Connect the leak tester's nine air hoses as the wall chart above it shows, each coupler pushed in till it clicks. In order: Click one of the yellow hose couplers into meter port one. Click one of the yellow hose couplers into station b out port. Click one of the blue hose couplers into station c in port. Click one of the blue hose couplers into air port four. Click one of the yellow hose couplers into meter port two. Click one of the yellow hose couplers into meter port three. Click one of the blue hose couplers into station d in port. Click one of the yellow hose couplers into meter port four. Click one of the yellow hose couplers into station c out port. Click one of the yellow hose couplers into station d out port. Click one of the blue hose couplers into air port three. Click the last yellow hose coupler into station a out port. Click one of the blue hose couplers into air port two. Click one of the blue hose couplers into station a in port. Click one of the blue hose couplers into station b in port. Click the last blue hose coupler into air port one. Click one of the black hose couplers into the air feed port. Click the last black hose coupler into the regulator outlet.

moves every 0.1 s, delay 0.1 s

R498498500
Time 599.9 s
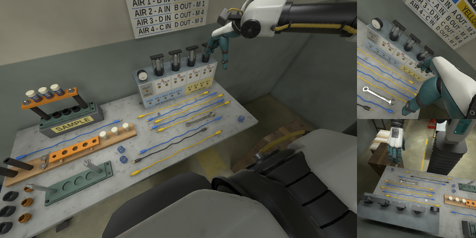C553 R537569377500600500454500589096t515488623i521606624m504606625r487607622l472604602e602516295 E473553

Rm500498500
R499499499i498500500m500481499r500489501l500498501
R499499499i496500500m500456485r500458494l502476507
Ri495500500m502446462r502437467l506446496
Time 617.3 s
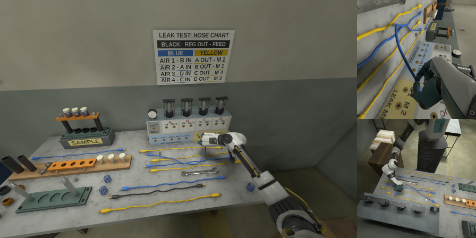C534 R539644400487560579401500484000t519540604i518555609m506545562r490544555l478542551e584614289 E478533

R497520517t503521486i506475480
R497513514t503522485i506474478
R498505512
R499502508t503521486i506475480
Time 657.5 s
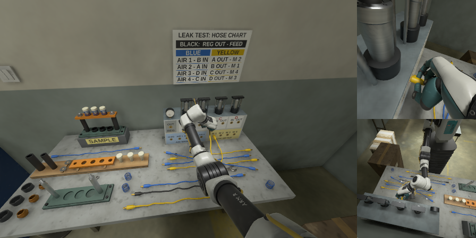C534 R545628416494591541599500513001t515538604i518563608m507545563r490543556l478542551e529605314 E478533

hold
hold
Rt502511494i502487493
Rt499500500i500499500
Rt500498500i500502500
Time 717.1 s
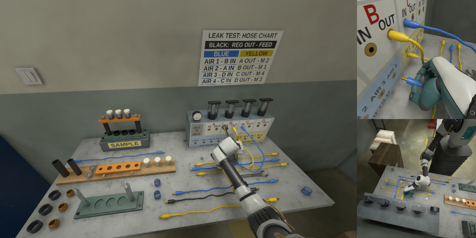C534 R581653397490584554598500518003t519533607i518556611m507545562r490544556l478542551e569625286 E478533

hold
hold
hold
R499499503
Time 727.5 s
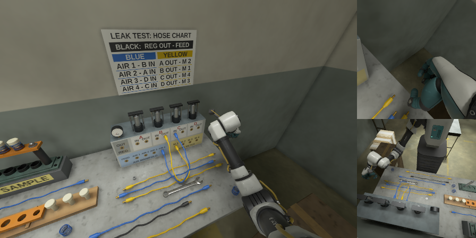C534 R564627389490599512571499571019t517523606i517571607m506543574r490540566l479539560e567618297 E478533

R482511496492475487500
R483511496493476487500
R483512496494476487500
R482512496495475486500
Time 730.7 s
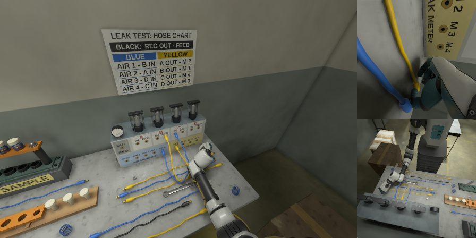C534 R552664392568567529460500592019t517523606i517571607m506543574r490540566l479539560e545634279 E478533

Rt501505500i501496500
hold
Ri500496500
Ri500496500
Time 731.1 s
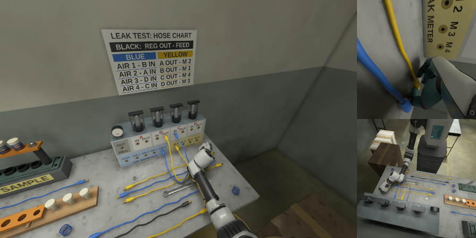C534 R552664392568567529460500592013t517527606i518567607m506543574r490540566l479539560e545634279 E478533

Rt500501500i500496500
Rt500502500i500496500
Rt500503500i500495500
R500499499t500503500
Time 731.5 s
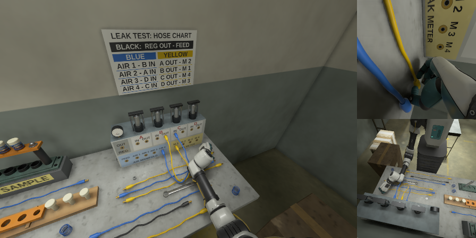C534 R552664392568567529460500592009t517529606i518563608m506543574r490540566l479539560e545634279 E478533

Rt500503500i500495500
Rt500503500i500495500
Rt501503498i501496498l500500499
Rt502513493i503487492m500500498r500501498l500500498
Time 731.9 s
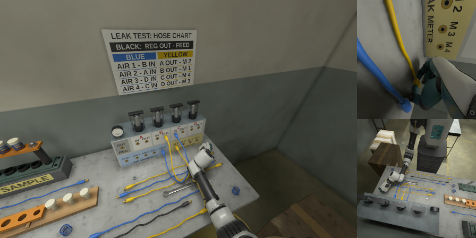C534 R552664392568567530460500592005t517532607i518560608m506543574r490540566l479539560e545634279 E478533

Rt503522487i505480485m500500497r500500497l500500497
Rt503524485i505477482m500500497r500500497
Rt503524485i505475482m500500497r500500497l501500497
Rt503525484m500500497r500500497
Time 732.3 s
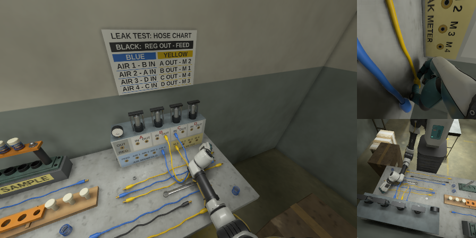C534 R552664392568567529460500592003t518533606i518560608m506543571r490540563l479539557e545634279 E478533

Ri506475481m500500497r500500497l501501498
Rm500500497r500500497l500500498
hold
R499499499m500500497r500501498l500500498
R499496499
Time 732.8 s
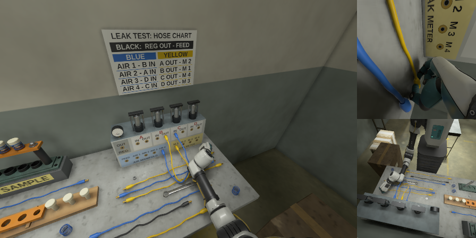C534 R552664392568567529460500592003t518534606i518560609m506543567r491540559l479540554e545634279 E478533

R499492499i506474480m501501497r499501498l500501498
R499484499501498500500t503523485i506476482r499501498
R498478498501495500500t501519488i504479485m500501498
R495474496501488500500t500515491i504483488m500501498r500501498l500501498
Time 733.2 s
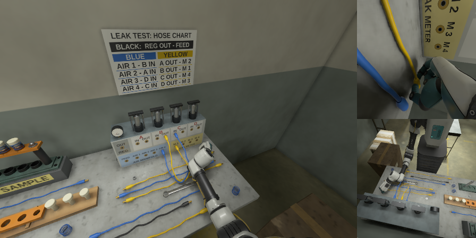C534 R552661392568567530460500591004t519534606i518560609m507544563r490541557l479541551e545634279 E478533

R493472495500482500500t499511494i503486492l500501499
R491471494501476500500t500512493i503485491r500502499
R490471494501472500500t500515491i504483488
R488471493501470501500t501518490i505481487m500500501r500501501
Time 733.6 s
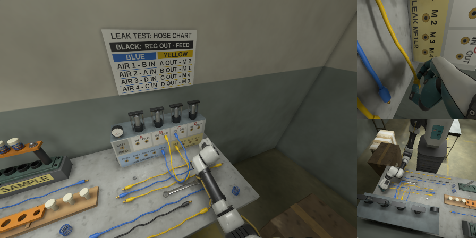C534 R549651391559567545440499580004t519533606i518559609m507545561r490542555l478542550e553634276 E478533

R487471493501471501500t501520488i505479485
R485475492501471501500t502523486i506477482
R482480490501470501500t502525484i506475480
R478487488500470501500
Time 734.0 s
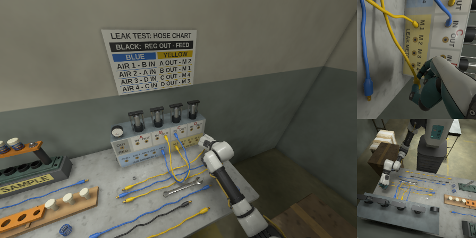C534 R543641389536566566413498550004t519533606i518559608m507545562r490543556l478542550e570630275 E478533

R475492487500471501500
R474496487500472501500
R473497487500471502500
R474497487499471502500
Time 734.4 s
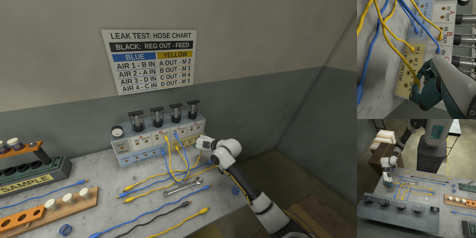C534 R532637385507565576401497511004t519534606i518559609m507545562r490543556l478542550e582622276 E478533

R474497488499471501500
R475501492500474501500
R476506498500478501500
R481516508499486501500
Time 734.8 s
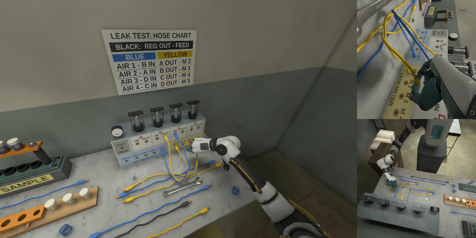C534 R521637380477565573404496473004t519534606i518559609m507545562r490543556l478542550e585618282 E478533

R485524517499493501500t503526482i506474480
R488529519t502525483i505475482
R490527518500499500500
R492520516t503526482i506474480
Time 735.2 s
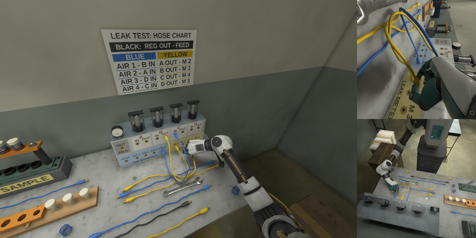C534 R514646385466565568408494460004t519534607i518559609m507545562r490543556l478542550e572622288 E478533

R493513514
R495506510
R497502506t501523485i505477483
Rt500519488i504481487m500500498r499501498l500501499
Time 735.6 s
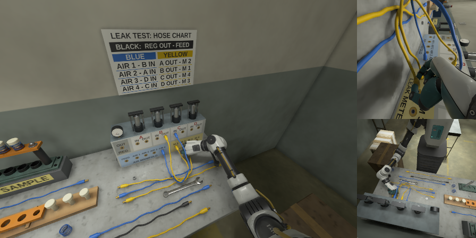C534 R511653391466565568409495460004t520534607i518559609m507545562r490543556l478542550e564623292 E478533

Rt499515491i503484490
Rt500513492i503486491m500500499r500500499
Rt500513493m500500501l500500501
hold
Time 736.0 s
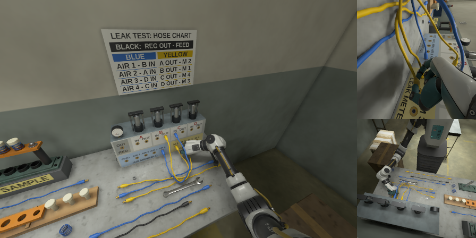C534 R511653392466565568409495460004t518533607i518559609m507545561r490544554l478543549e563623293 E478533

hold
hold
R500498498
Rm500500501r500500501l501499501
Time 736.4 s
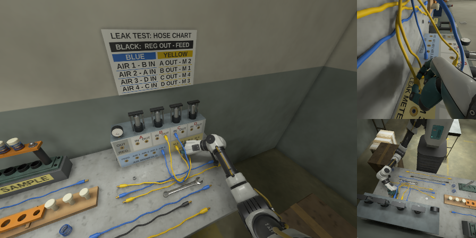C534 R511653392466565568408495460004t518533607i518559609m507545562r490544555l477543550e563623293 E478533

hold
hold
R498499502
R495499506
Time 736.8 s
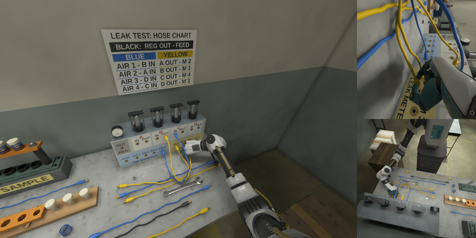C534 R511653392466565568408495460004t518533607i518559609m507545563r490544556l478542551e563623293 E478533

R494499508
R495498508
R497496507499498499500
R498494506498497499500
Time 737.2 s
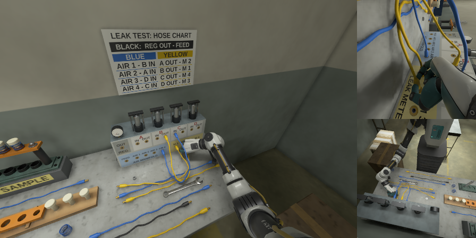C534 R510654395466565568409495460004t518533607i518559609m507545563r490544556l478542551e560622296 E478533

hold
Rt501516491i503484490
Rt501519489i504481488
Rt501521487i504479485
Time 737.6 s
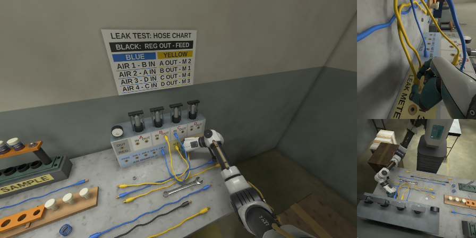C534 R509653396465567566410495458004t519533606i519559609m507545563r490544556l478542551e558620299 E478533

Rt502523485i505477483
R499496502t503527482i506475480
R498496505500499500500
R497495508500498500500t502527482
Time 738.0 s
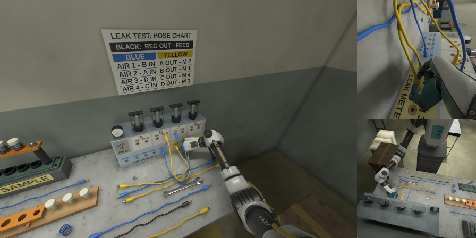C534 R509653396465567566410494457004t520533607i518559609m507545563r490544556l478542551e558620299 E478533

R496495512501497500500
R496495512501496500500
R495494514501496500500
R495495515501497500500
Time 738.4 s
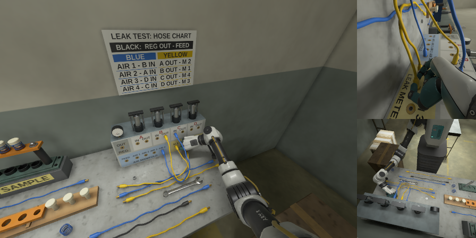C534 R508653399461567563412494452003t523534607i518559608m507545563r490544556l478542551e555617304 E478533

R495495514
hold
R497495510
hold
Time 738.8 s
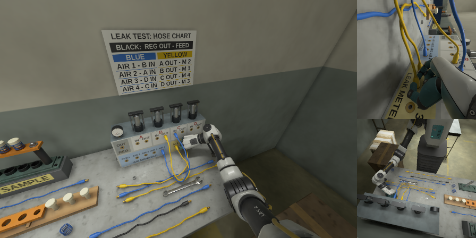C534 R507653401460567562413494450003t524535606i518560608m507545563r490544556l478542551e553615307 E478533

R497496510
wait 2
R498496506
R499497502
R501498498
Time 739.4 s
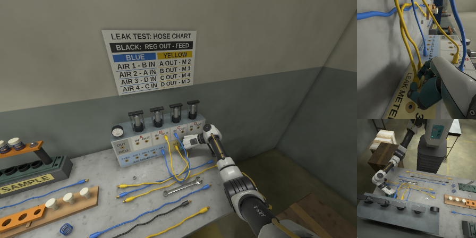C534 R508653401460567562413494450003t524535606i518560608m507545563r490544556l478542551e553615307 E478533

R501499494
R501499494
Rt498521485i505476484m500500499l500500499
Rt498520486i505477485
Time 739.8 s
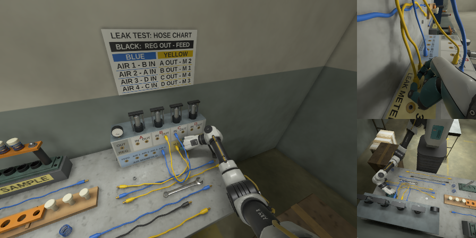C534 R508653399460566563413495451003t523535607i518560608m507545563r490544556l478542551e556616303 E478533

Rt499523483i506476482
Rt499525480i506474479l501500500
Rt500525483i506475481m500500501
Rt499513492i503486492
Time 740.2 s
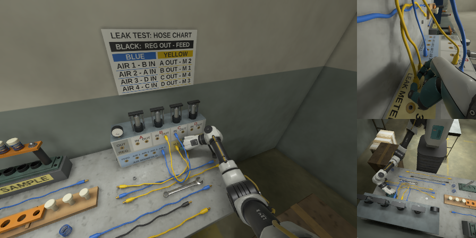C534 R508653398460566563413495451003t522535607i518559609m507545562r490544556l478542550e556617303 E478533

Rt500499500i500499500m500500499l499500500
Rt500497500i499502500m500500499
Rt501496500i499504499
Rt499493500i499508498m500499504r500498502l501499502
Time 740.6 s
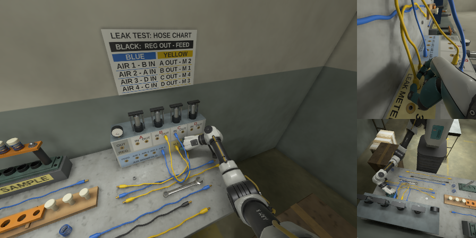C534 R508653398460567563413495451006t522532607i518561610m507545562r490544556l477542550e556617303 E478533

Rt497494501m500498507r500499504l501499503
Rt496498499i500503499m500498508r500498507l501498506
Ri500499500m500499507r500500505l501499503
Rt498501499m499500505r500500502l501498503
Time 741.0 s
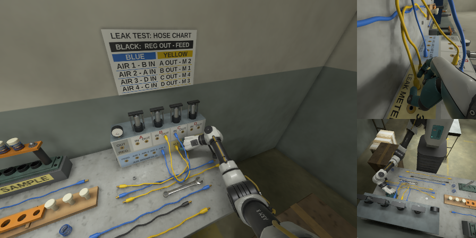C534 R508653398460567563413495451013t519527607i517568608m507543569r490541561l478540555e556617303 E478533

Ri500499500m499501503r500500502l501499503
Rm500501502
Rr500500502
Rm500500501r500500502l500500501
Rr500499501l500501501
R500495497r500499501
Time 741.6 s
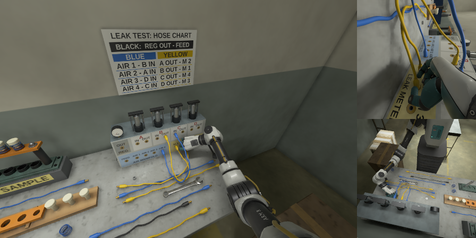C534 R508653398460567563413495451013t518528607i517566608m506544574r490541565l479538559e556617303 E478533

R501491495
R503484492
R504476488t499496500i499504500
R506470482
